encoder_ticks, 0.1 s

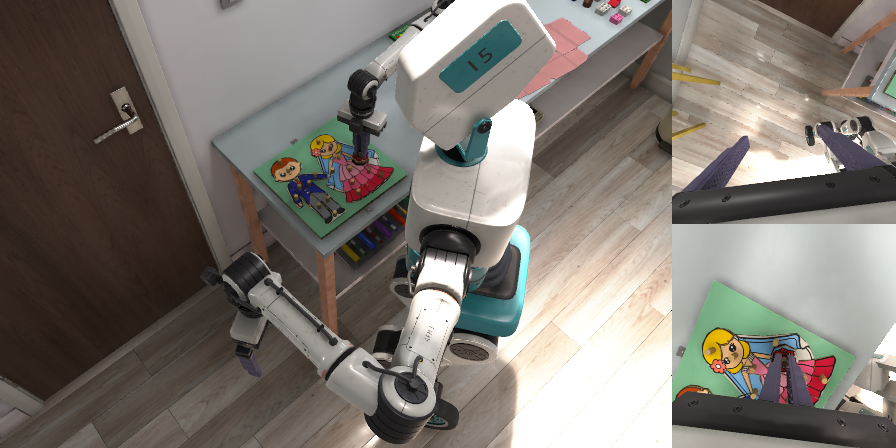R joints 85 70 -101 128 -101 79 -18, 341 -283 49, 0 0 -100, -97 22 0, 10. L joints -3 112 16 113 116 -92 27, 349 405 267, 0 0 -100, 0 -100 0, 128. Torso joints 308. Base. Camera 84 754 1304, 17 -52 -84, -96 -28 -2
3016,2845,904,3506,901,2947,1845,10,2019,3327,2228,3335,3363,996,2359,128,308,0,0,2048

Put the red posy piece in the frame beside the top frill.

3007,2844,900,3503,891,2937,1845,0,2018,3327,2228,3335,3363,997,2359,128,308,0,0,2048
